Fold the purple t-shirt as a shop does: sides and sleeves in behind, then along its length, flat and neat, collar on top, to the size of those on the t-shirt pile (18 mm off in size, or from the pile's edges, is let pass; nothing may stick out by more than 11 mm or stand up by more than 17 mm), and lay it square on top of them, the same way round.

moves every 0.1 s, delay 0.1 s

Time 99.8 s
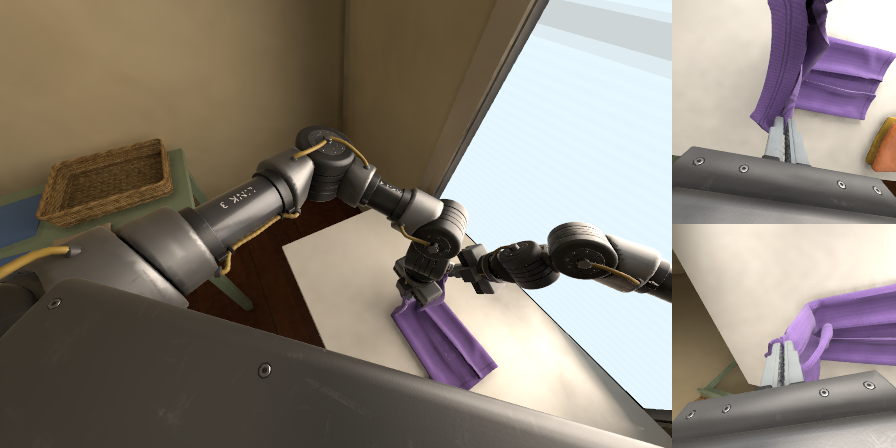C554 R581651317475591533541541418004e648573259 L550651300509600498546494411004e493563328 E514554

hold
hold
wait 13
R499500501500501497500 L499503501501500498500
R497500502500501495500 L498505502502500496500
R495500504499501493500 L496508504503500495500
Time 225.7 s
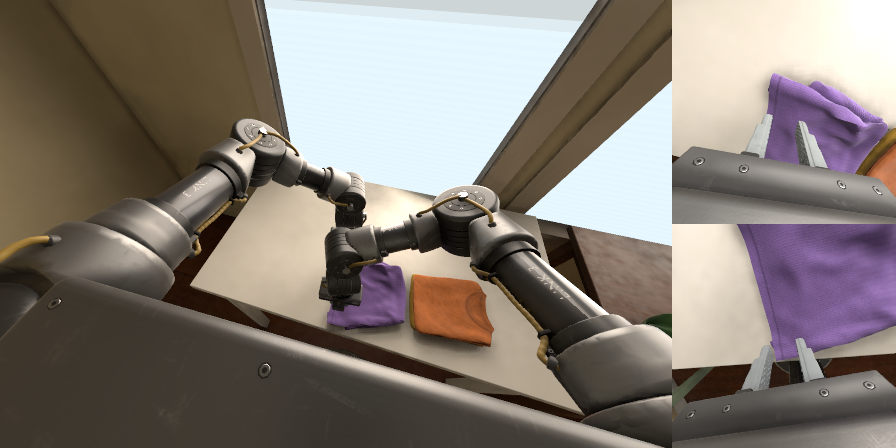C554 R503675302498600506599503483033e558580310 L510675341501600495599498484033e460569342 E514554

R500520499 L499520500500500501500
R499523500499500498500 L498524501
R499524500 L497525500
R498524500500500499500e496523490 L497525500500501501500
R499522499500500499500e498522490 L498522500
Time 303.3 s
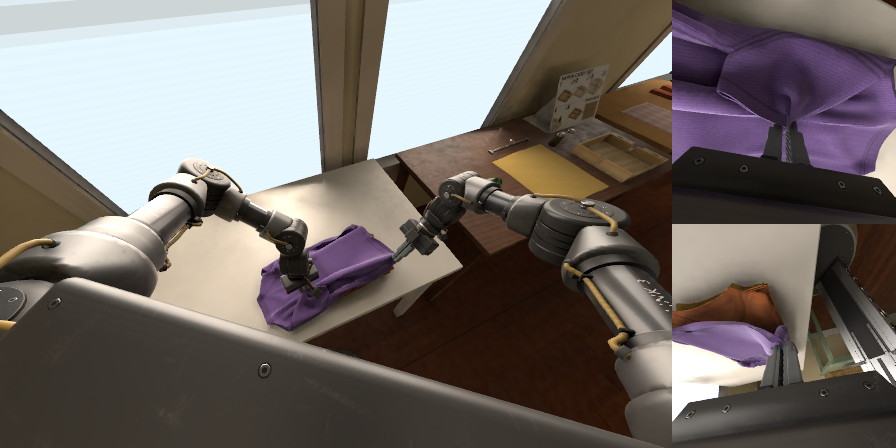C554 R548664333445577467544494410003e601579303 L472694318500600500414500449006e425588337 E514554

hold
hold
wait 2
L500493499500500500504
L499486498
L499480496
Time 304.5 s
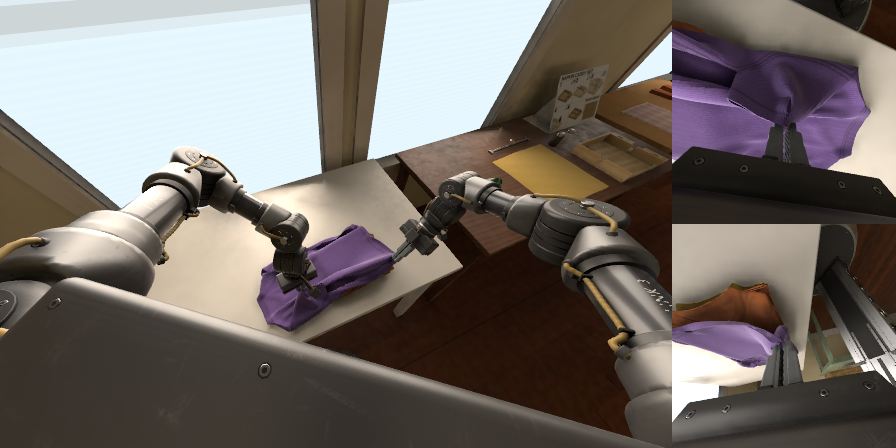C554 R548664333445577467544494411003e601579303 L472681313500600500414500449004e425581340 E514554

L501483481e511493504
L500487483e511494503
L500492488
hold
hold
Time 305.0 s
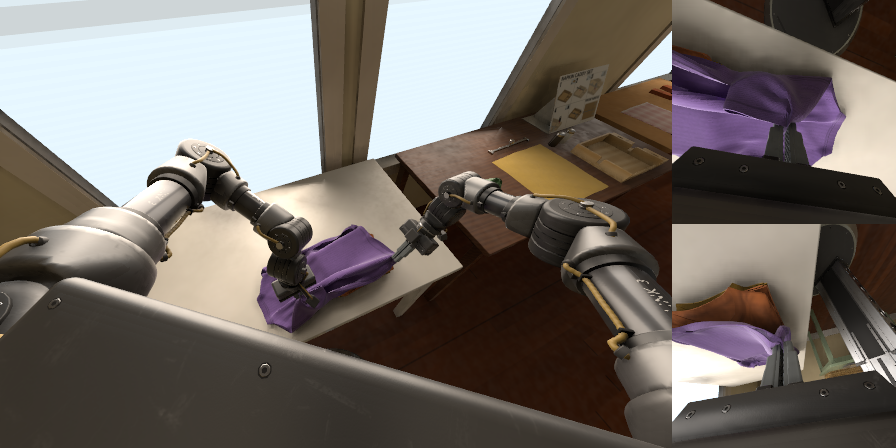C554 R548664333445577467544494410003e601579303 L472675307500600500414500449004e429579341 E514554

hold
hold
hold
R501501498501498500500 L501494493
R502503497502497501500 L502489486
R503504496503496502500 L504483478
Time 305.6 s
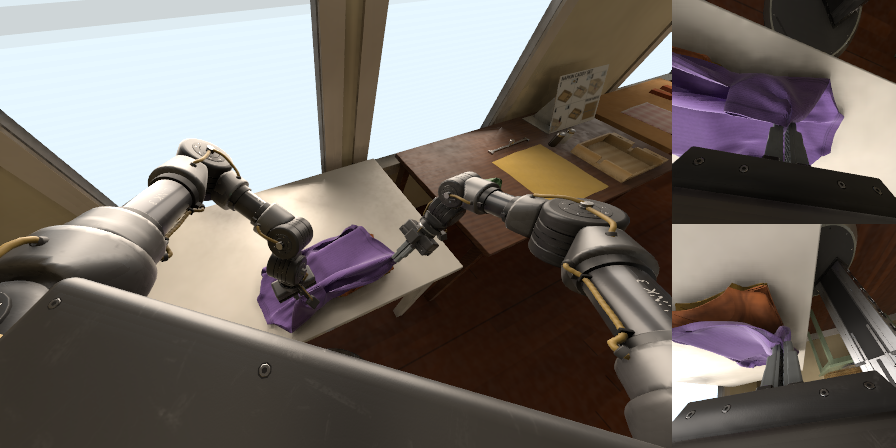C554 R548665332445577467546495411003e602579303 L472674304500600500414500449004e431578342 E514554

R505504496503496502500 L504482474
R505505495504495502500 L506484470500500500500
R505505495504494502500 L507488468
R504506494504494502500 L508493466e556499496
R505505495504494502500 L509497466e562498493
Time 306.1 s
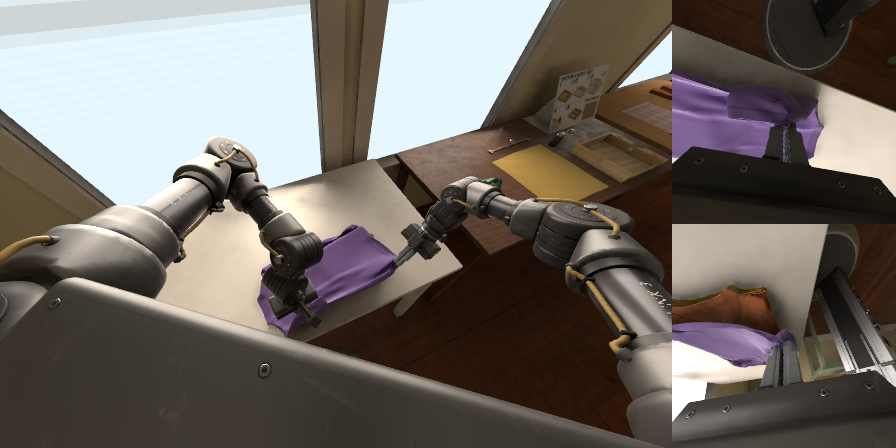C554 R550667330445577467553502415003e604580302 L475667291500600500414500449004e448578342 E514554

R505505495504495502500 L510499467
R505505495504495502500 L512499468
R503504496503496502500 L511500472e551504482
R502503497502497502500 L509500477e549496482
R502502499502498501500 L506500486e533494488
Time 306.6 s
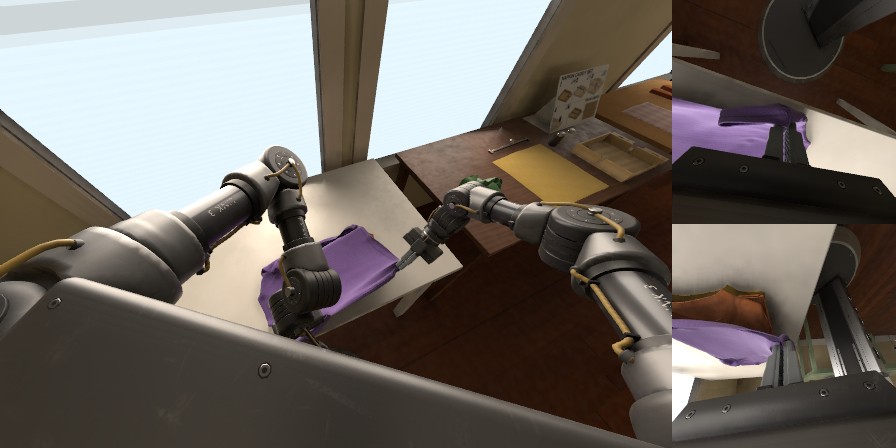C554 R552669328445577467559508420003e605580300 L480667277500600500414500449004e474579335 E514554

hold
hold
L499500500
R499499500
hold
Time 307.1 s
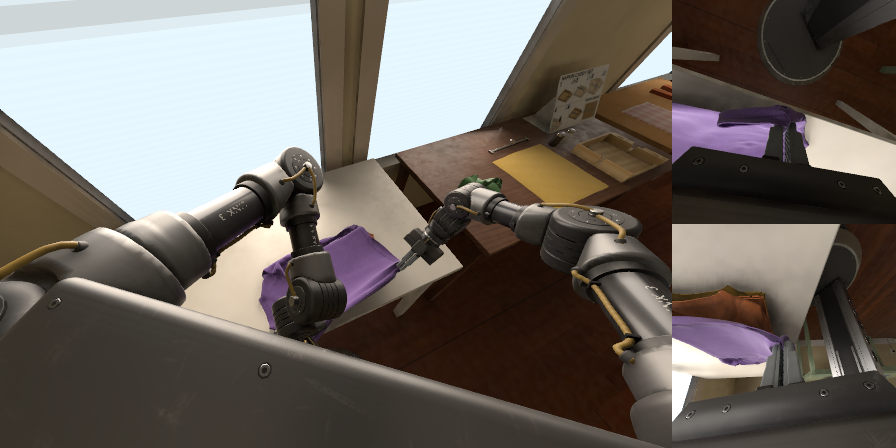C554 R552669328445577467560509420003e606580300 L480667275500600500414500449004e478578333 E514554

hold
hold
hold
R500500500
R500499500498501500500 L499499501
R499498502495503500500 L498497504
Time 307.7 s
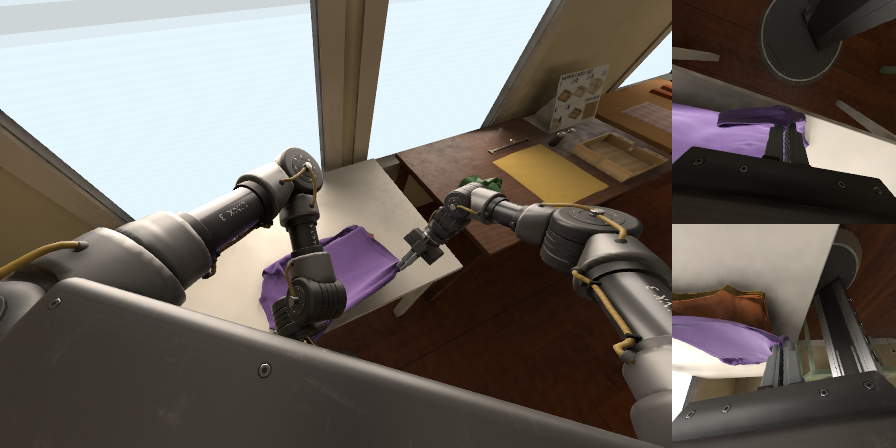C554 R552669328445577467560509420003e606580300 L480667276500600500414500449004e478578333 E514554

R498496504492506500500 L496496508
R496495506490508500500 L494496511
R496495506488510500500 L492496512
R495496506486510500500 L491496513
R496496506485511500500 L490496514
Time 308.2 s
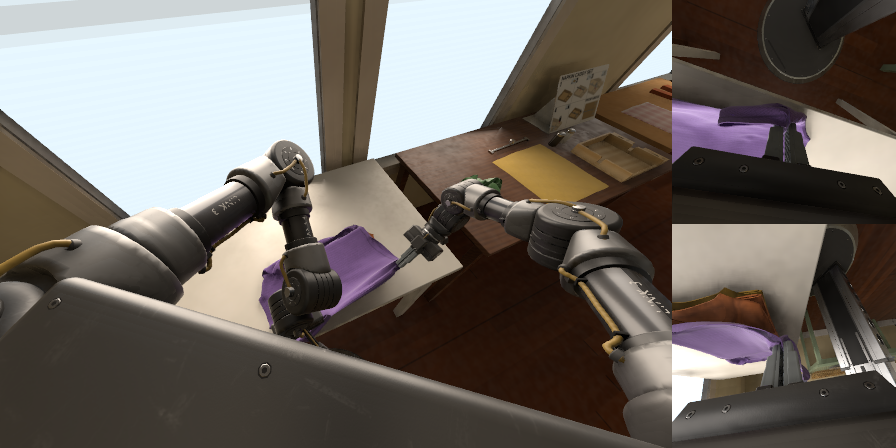C554 R551667330441572463550497413003e597581304 L478665280500600500414500449004e470575338 E514554

R495497508484512500500 L490497516
R495497510484513500500 L490498517
R494498511484513500500 L490499517
R495498510484514499500 L489499518
R495499509484514498500 L489500518
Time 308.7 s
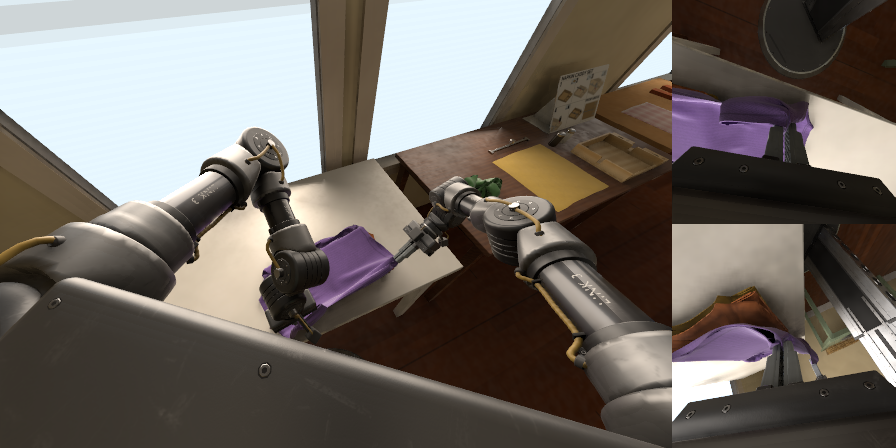C554 R549666334433561458532473409003e580585307 L473664287500600500414500449004e455572342 E514554

R495500509484514496500 L489501519
R494502510484513494500e488511497 L490503518
R494503511485512492500e491509497 L490505518e459504501
R494505511486511491500e494509496 L489506517e458508498
R495505510487511492500e495509496 L489507516
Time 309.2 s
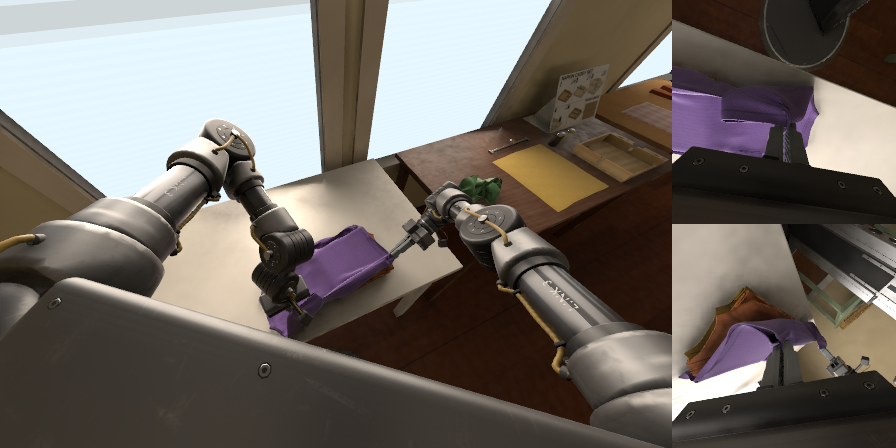C554 R546667339429557458510449415003e575590305 L468665296500600500414500449004e436572344 E514554

R495505510488511493500e495511495 L491507515
R496505509489510494500e496513494 L493507513
R497505508490508494500e497514492 L494506512
R498503506493506496500e499512493 L495505509
R499502503496504498500 L496503505
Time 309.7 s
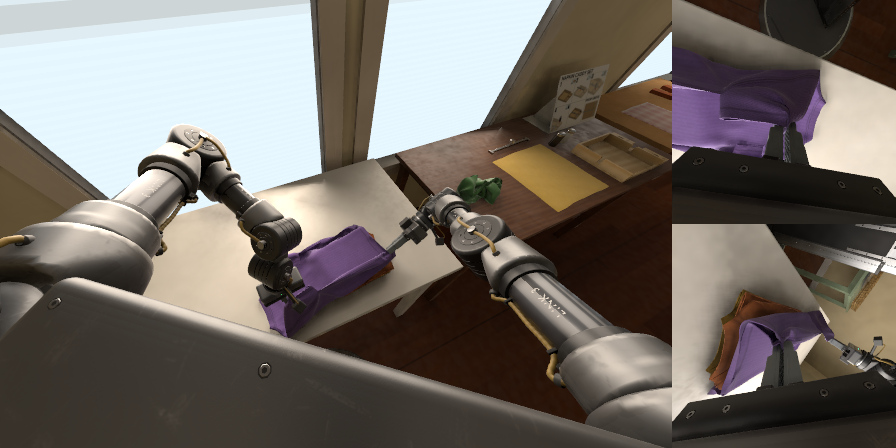C554 R544669343430557457491434425003e573595303 L464668303500600500414500449004e425572343 E514554

hold
R500501500
hold
hold
hold
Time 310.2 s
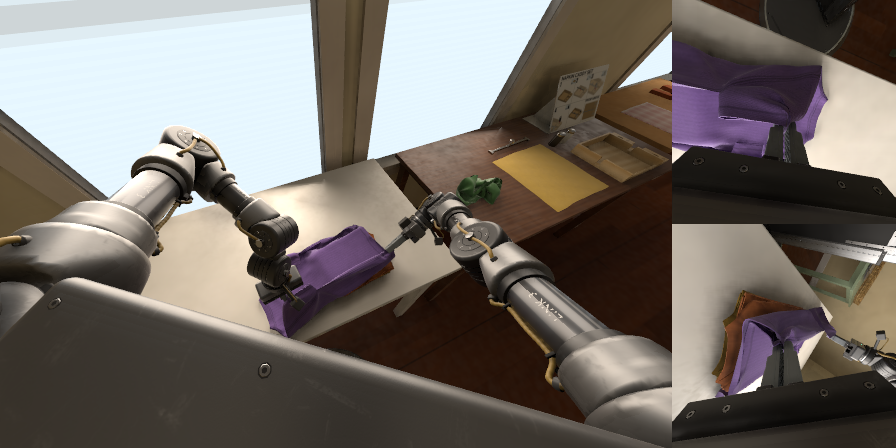C554 R544669344429557458489433427003e574597302 L464669303500600500414500449004e424572343 E514554

hold
hold
R499501502499502497500e500494503 L499503504
R498504503499504494500 L497507508
R497505505498505491500e503484509 L494511511
R497507506498505489500 L492513513
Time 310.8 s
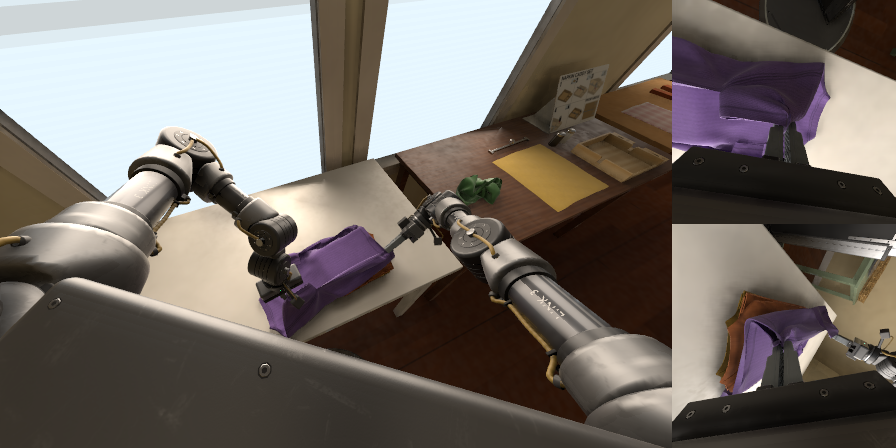C554 R543670345431560460482432429003e574593304 L463671306500600500414500449004e421573342 E514554

R498507507498506487500 L492514514
R497508507498507487500 L493515514
R498509506498508487500 L493517513
R498510505499508487500 L494518513
R499509505500507487500 L494518512
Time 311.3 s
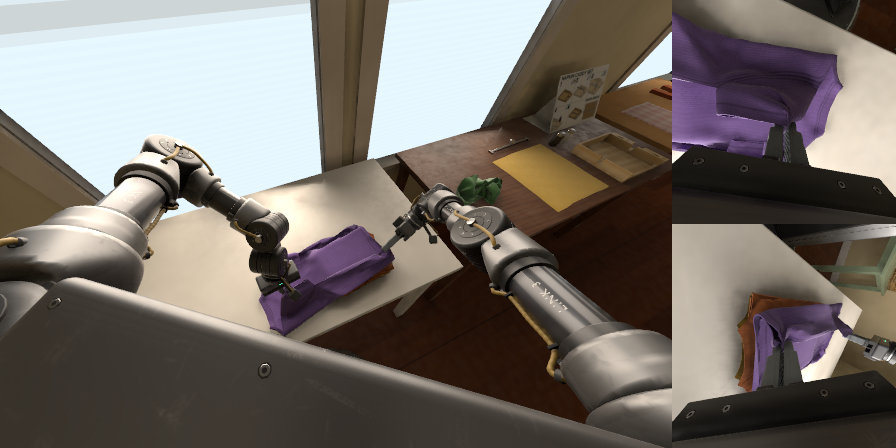C554 R542674348440572466461436434003e572589306 L459679312500600500414500449004e414576339 E514554

R499509504500507488500 L495518511
R499510503500507489500 L496517509
R499509503500506490500 L496516507
R500507503500505491500 L497514506
R500506502500504492500 L498512505
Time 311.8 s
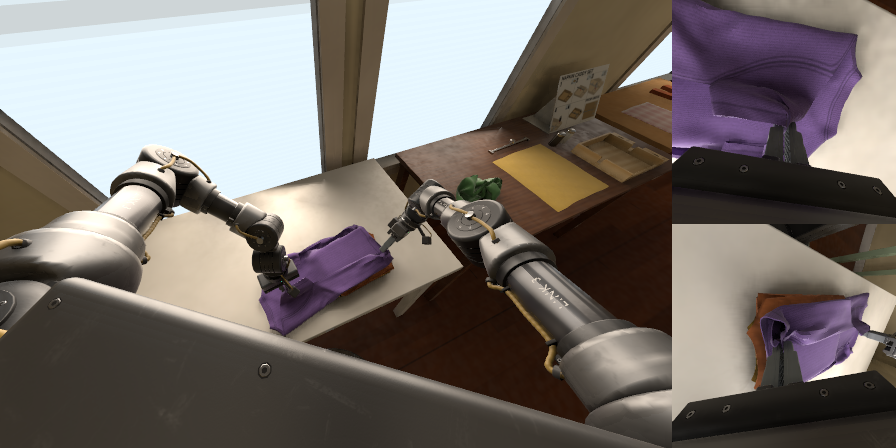C554 R542679349450582471444444439003e569587307 L457687317500600500414500449004e411580337 E514554

R500503501500503495500 L499507502
L500503501
hold
hold
hold
hold
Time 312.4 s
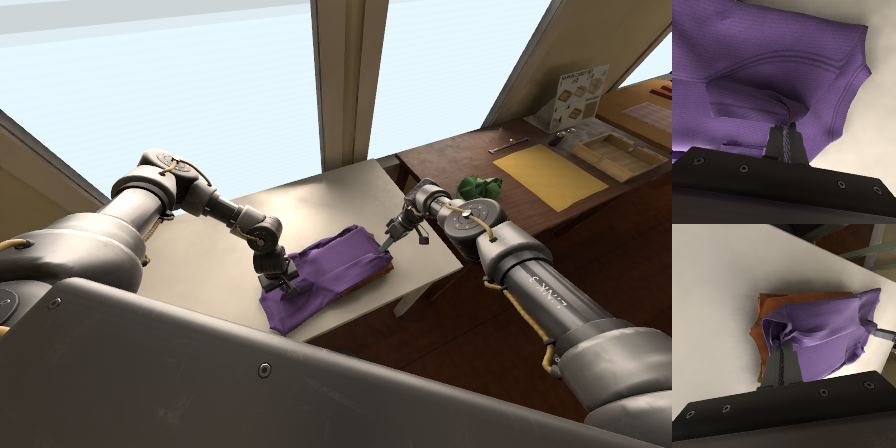C554 R542679350453584472440447441003e568586308 L457689317500600500414500449004e410581336 E514554

R500502502500501499500 L499502501
R500503504500502498500 L498504503
R500505505500503497500 L496506505
R500505506500503496500 L495507506
R499506506500503496500 L495507505
R499505505500503497500 L497506504
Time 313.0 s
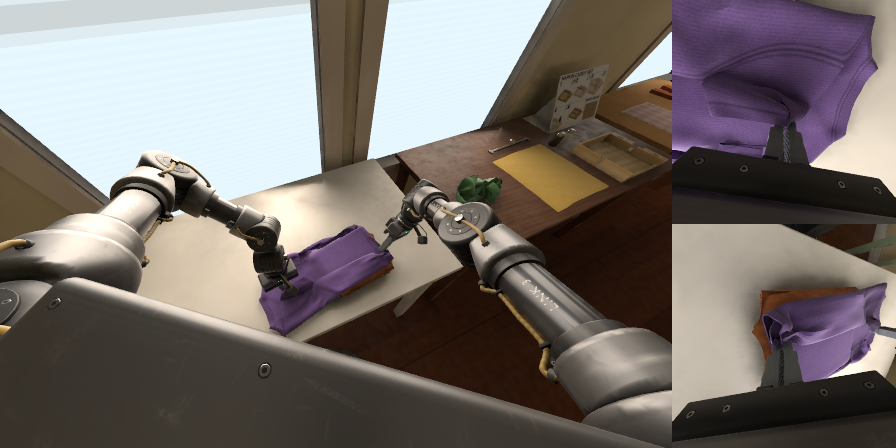C554 R542681351456585473436449443003e564589306 L456691319500600500414500449004e409582336 E514554

L498504502
hold
R500501501
hold
hold
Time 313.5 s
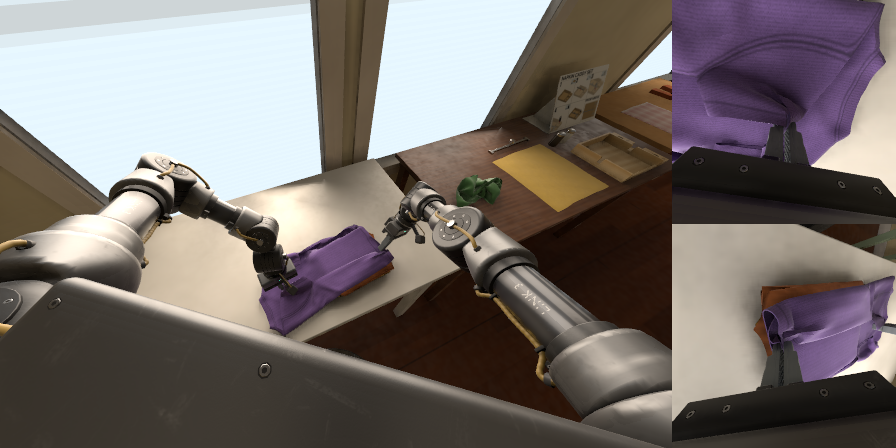C554 R542682353456586474433450445003e563590306 L455692320500600500414500449004e409583336 E514554

hold
R500500500501500499514 L500500501500500500525
R499499499501500499513e506492503
Re508490504 L500499501
R500499500
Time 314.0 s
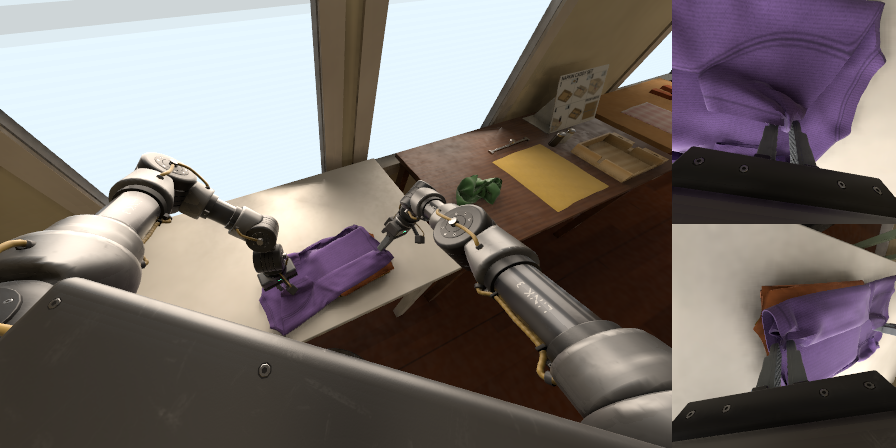C554 R541682352457587475433451444016e565588307 L455693320500600500414500449029e409583335 E514554

hold
hold
hold
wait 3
R503493501501500498500e510486506 L498496503
R507486502503500495500e518474510 L496491507501500501500
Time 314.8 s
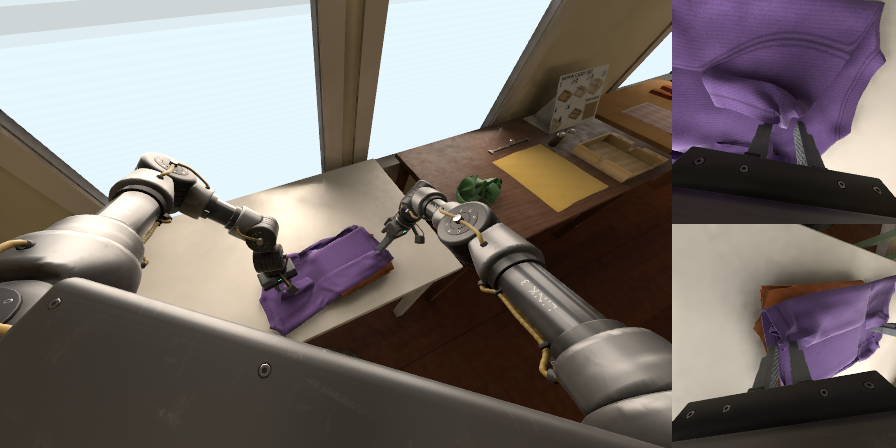C554 R542681352458587475433451444016e566587307 L455692320500600500414500449029e409582335 E514554

R508479503506498492500e526464513 L495486510
R506479501507496490500e526464510 L496484511
R504479500509494489500e526465509 L496482511
R504480499509493488500e521468506 L496480511
R503484498508493489500 L496482509
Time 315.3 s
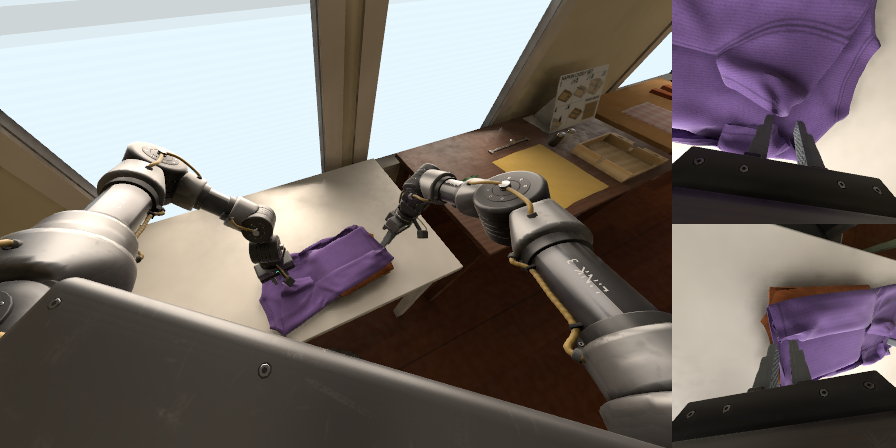C554 R544672353473595484430470435016e578571312 L452685325499600501414500449029e406576337 E514554

R502489498507494491500 L498485507
R501494499 L499490504
R501498499502499498500
L500499501
hold
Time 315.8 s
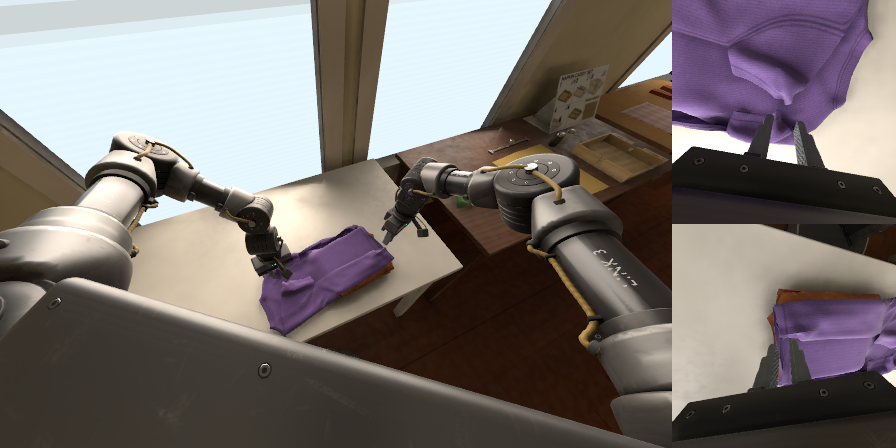C554 R545669353482598490432480430016e581565313 L452680327499600501414500449029e405572337 E514554

hold
R499500499500496500495 L501500498
R498500498501492499500 L503500497
R498500497502489499495 L505500496
R498500497503487499504 L505500495
